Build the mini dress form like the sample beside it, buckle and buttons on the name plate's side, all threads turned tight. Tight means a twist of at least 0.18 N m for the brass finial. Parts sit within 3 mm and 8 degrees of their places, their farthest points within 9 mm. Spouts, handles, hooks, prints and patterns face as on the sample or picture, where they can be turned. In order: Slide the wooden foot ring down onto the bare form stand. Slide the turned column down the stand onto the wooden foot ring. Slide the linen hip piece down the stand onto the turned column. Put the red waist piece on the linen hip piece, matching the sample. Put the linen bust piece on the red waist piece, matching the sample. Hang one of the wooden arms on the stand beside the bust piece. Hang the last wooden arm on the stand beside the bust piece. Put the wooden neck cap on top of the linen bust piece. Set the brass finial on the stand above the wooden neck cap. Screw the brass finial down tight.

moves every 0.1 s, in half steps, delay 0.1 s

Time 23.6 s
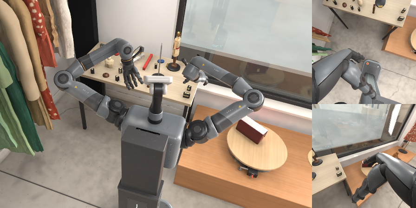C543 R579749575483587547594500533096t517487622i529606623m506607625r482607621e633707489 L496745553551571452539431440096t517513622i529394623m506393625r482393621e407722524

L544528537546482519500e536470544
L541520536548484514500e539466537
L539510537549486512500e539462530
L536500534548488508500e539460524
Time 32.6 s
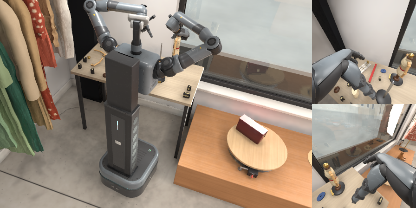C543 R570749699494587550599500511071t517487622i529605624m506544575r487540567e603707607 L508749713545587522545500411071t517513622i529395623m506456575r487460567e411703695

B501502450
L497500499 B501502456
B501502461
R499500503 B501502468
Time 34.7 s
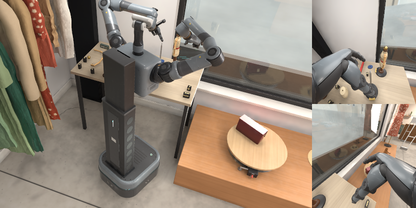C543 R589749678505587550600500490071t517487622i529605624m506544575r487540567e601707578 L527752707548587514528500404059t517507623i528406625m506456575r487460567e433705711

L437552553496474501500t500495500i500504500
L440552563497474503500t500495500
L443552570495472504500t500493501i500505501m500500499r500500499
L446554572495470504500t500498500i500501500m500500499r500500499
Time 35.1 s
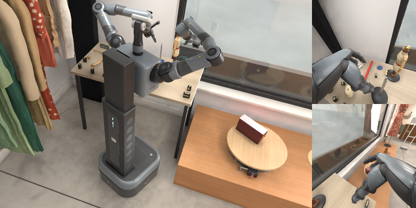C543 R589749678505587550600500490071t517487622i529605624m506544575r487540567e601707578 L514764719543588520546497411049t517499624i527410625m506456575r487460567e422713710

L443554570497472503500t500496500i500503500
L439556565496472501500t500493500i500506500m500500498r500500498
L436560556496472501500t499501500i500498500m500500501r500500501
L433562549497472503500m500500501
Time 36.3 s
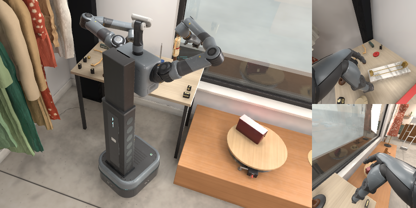C543 R589749678505587550600500490071t517487622i529605623m506544575r487540567e601707578 L466806743521592532590494456047t517497624i527411625m506456575r487460567e401729697

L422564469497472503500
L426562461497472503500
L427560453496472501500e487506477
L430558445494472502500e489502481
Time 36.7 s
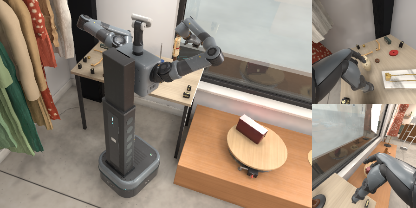C543 R589749678505587550600500490071t517487622i529605624m506544575r487540567e601707578 L449820735513594533597495476047t517497624i527411625m506456575r487460567e397730692

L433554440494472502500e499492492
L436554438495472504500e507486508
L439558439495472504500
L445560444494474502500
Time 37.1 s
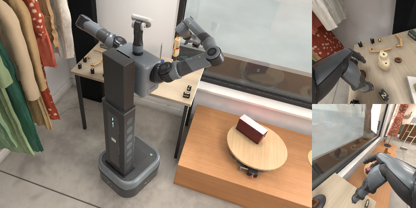C543 R589749678505587550600500490071t517487622i529605624m506544575r487540567e601707578 L434833722505595532600496497047t517497624i527411625m506456575r487460567e396729690

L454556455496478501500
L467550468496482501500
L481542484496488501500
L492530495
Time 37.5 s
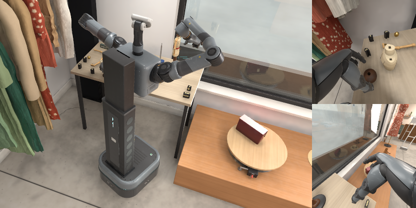C543 R589749678505587550600500490071t517487622i529605624m506544575r487540567e601707578 L425845713499596529599497513047t517497624i527411625m506456575r487460567e400730697

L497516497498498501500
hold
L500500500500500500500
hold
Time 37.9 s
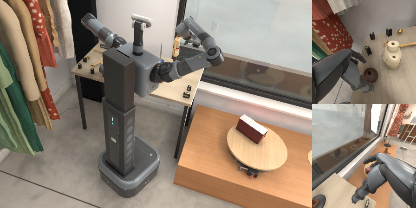C543 R589749678505587550600500490071t517487622i529605623m506544575r487540567e601707578 L424848712498596529599498514047t517497624i527411625m506456575r487460567e403731701

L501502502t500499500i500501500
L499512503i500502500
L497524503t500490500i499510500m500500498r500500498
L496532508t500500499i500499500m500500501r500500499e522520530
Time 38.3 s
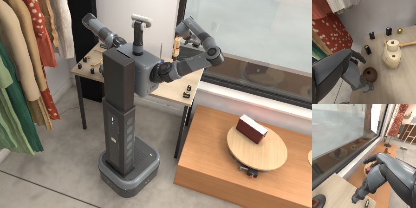C543 R589749678505587550600500490071t517487622i529605623m506544575r487540567e601707578 L424850713498596529599498514045t517496624i527412625m506456575r487460567e404732703

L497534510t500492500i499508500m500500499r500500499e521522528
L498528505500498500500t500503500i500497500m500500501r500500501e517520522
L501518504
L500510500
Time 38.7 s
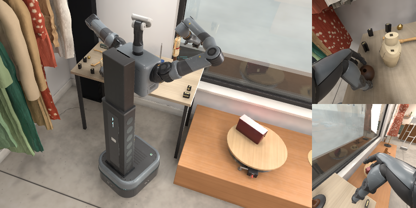C543 R589749678505587550600500490071t517487622i529605624m506544575r487540567e601707578 L423856714498596529599498515039t517491624i527416626m506456574r487460566e409736709

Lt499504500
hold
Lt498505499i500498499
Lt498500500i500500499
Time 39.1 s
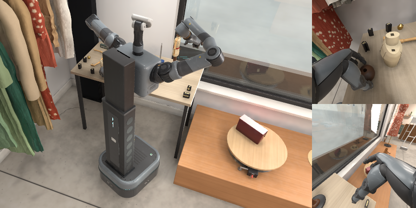C543 R589749678505587550600500490071t517487622i529605624m506544575r487540567e601707578 L423856714498596529599498515040t518492624i527415625m506456575r487460567e409736709

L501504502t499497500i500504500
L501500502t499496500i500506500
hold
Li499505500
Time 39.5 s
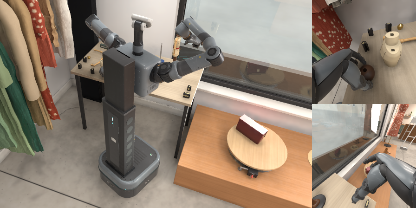C543 R589749678505587550600500490071t517487622i529605624m506544575r487540567e601707578 L423856714498596529599497515037t517490624i527418625m506456575r487460567e408736709

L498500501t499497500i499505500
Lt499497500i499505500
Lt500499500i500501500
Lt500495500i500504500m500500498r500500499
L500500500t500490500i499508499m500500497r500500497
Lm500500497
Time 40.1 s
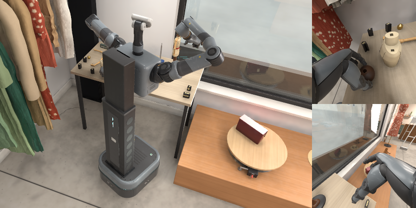C543 R589749678505587550599500490071t517487622i529605624m506544575r487540567e601707578 L423856715498596529599498515034t517490624i526422625m506456574r487460566e409736709

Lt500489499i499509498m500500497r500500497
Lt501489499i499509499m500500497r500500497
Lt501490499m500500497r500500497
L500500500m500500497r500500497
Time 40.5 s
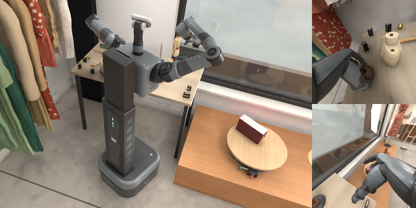C543 R589749678505587550600500490071t517487622i529605624m506544575r487540567e601707578 L423856715498596529599498515033t517489624i526423625m506456570r487460562e409736709

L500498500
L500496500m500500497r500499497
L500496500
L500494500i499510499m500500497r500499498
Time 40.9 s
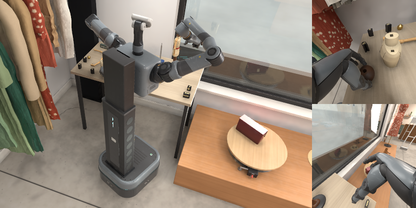C543 R589749678505587550600500490071t517487622i529605624m506544575r487540567e601707578 L423855715498596529599498515033t516488623i526422625m506456566r487459558e408736708

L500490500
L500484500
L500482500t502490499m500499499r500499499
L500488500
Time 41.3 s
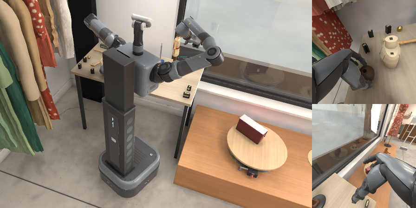C543 R589749678505587550600500490071t517487622i529605624m506544575r487540567e601707578 L423852715498596529599498515033t516488623i526423625m506456564r487458557e407734707

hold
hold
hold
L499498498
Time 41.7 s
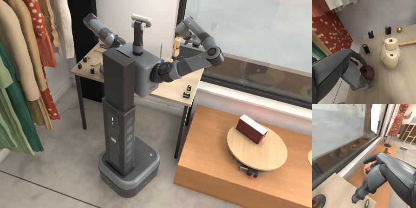C543 R589749678505587550600500490071t517487622i529605623m506544575r487540567e601707578 L423852715498596529599498515033t517488623i526423625m506455563r486457556e406733705

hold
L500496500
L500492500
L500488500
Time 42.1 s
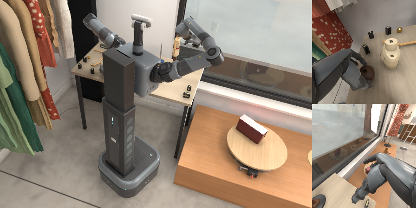C543 R589749678505587550600500490071t517487622i529605623m506544575r487540567e601707578 L423851715498596529599498515033t517488623i526423625m506455563r486457556e406733705

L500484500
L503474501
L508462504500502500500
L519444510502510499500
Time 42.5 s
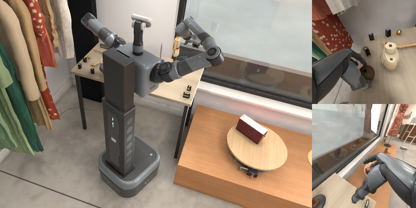C543 R589749678505587550600500490071t517487622i529605624m506544575r487540567e601707578 L423846715498596529599498515033t517488623i526423625m506455563r486457556e403731701

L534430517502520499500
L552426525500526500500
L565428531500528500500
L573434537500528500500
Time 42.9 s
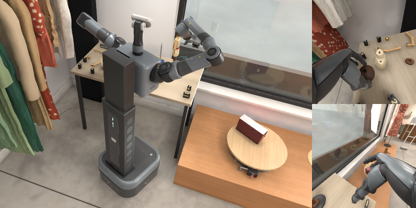C543 R589749678505587550600500490071t517487622i529605624m506544575r487540567e601707578 L432831719502596529600498500033t517488623i526423625m506455563r486457556e398726692

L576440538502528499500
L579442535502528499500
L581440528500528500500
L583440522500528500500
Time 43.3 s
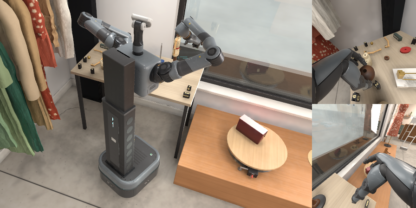C543 R589749678505587550599500490071t517487622i529605624m506544575r487540567e601707578 L449818727508595528598498479033t517488623i526423625m506455563r486457556e399725693

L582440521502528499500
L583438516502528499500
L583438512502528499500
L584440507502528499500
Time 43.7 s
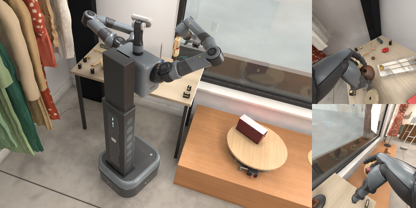C543 R589749678505587550599500490071t517487622i529605624m506544575r487540567e601707578 L468804731514595526591498459033t517488623i526423625m506455563r486457556e404726700

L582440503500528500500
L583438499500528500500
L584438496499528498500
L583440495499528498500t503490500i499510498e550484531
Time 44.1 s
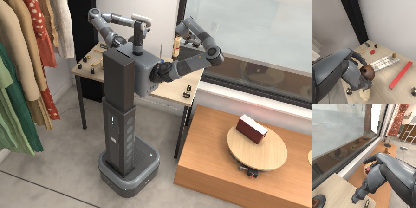C543 R589749678505587550599500490071t517487622i529605624m506544575r487540567e601707578 L486791732519595523581498441033t517488623i526423625m506455563r486457556e412726709

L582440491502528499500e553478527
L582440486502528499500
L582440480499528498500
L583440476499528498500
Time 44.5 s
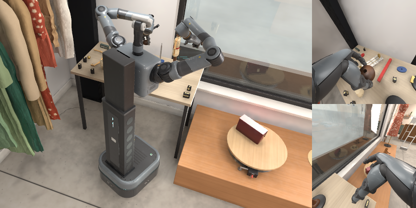C543 R589749678505587550599500490071t517487622i529605623m506544575r487540567e601707578 L505778729524595519566498425033t518489624i526423625m506455563r486457556e424722715

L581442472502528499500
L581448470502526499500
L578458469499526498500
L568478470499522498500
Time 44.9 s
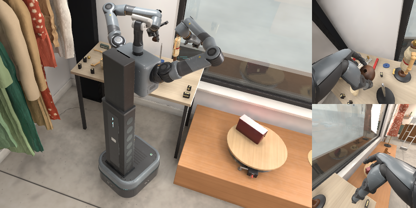C543 R589749678505587550599500490071t517487622i529605624m506544575r487540567e601707578 L523766723527595514550498413033t518489624i526423625m506455563r486457556e438717720

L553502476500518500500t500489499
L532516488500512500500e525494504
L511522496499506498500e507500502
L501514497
